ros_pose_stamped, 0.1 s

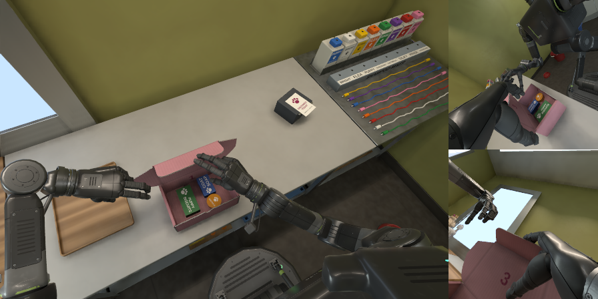R 453 60 211, 77 53 -36, 29 21 93, 96, tips 15 -13 123, 27 113 121, 7 108 125, -10 40 66, -21 39 60. L 460 283 250, 0 -28 -96, 36 89 -26, 86, tips 15 4 124, 24 -98 125, 7 -97 125, -10 -40 66, -21 -39 59. Base. Camera 180 170 859, 42 -26 -87, -46 -89 4
right_pose: {position: {x: 0.4534, y: 0.0600, z: 0.2108}, orientation: {x: 0.380, y: 0.731, z: 0.501, w: 0.264}}
right_gripper: {position: 0.0960}
right_thumb: {thumb_x: 0.0150, thumb_y: -0.0125, thumb_z: 0.1229}
right_index: {index_x: 0.0265, index_y: 0.1127, index_z: 0.1214}
right_middle: {middle_x: 0.0066, middle_y: 0.1077, middle_z: 0.1250}
right_ring: {ring_x: -0.0098, ring_y: 0.0402, ring_z: 0.0659}
right_little: {little_x: -0.0214, little_y: 0.0392, little_z: 0.0597}
left_pose: {position: {x: 0.4602, y: 0.2834, z: 0.2503}, orientation: {x: 0.183, y: 0.973, z: -0.140, w: 0.026}}
left_gripper: {position: 0.0865}
left_thumb: {thumb_x: 0.0151, thumb_y: 0.0040, thumb_z: 0.1244}
left_index: {index_x: 0.0235, index_y: -0.0976, index_z: 0.1255}
left_middle: {middle_x: 0.0065, middle_y: -0.0975, middle_z: 0.1253}
left_ring: {ring_x: -0.0099, ring_y: -0.0404, ring_z: 0.0658}
left_little: {little_x: -0.0212, little_y: -0.0390, little_z: 0.0594}
base: {forward: 0.0000, left: 0.0000, turn_left: 0.000}

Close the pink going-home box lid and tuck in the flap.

right_pose: {position: {x: 0.4473, y: 0.0528, z: 0.1840}, orientation: {x: 0.400, y: 0.760, z: 0.453, w: 0.238}}
right_gripper: {position: 0.0946}
right_thumb: {thumb_x: 0.0151, thumb_y: -0.0122, thumb_z: 0.1226}
right_index: {index_x: 0.0218, index_y: 0.0889, index_z: 0.1283}
right_middle: {middle_x: 0.0062, middle_y: 0.1054, middle_z: 0.1251}
right_ring: {ring_x: -0.0098, ring_y: 0.0401, ring_z: 0.0660}
right_little: {little_x: -0.0211, little_y: 0.0392, little_z: 0.0598}
left_pose: {position: {x: 0.4862, y: 0.2793, z: 0.2580}, orientation: {x: 0.211, y: 0.964, z: -0.157, w: 0.030}}
left_thumb: {thumb_x: 0.0151, thumb_y: 0.0039, thumb_z: 0.1244}
left_index: {index_x: 0.0235, index_y: -0.0978, index_z: 0.1255}
left_middle: {middle_x: 0.0065, middle_y: -0.0977, middle_z: 0.1253}
left_ring: {ring_x: -0.0099, ring_y: -0.0404, ring_z: 0.0659}
left_little: {little_x: -0.0210, little_y: -0.0390, little_z: 0.0594}
base: {forward: 0.0002, left: 0.0000, turn_left: 0.000}
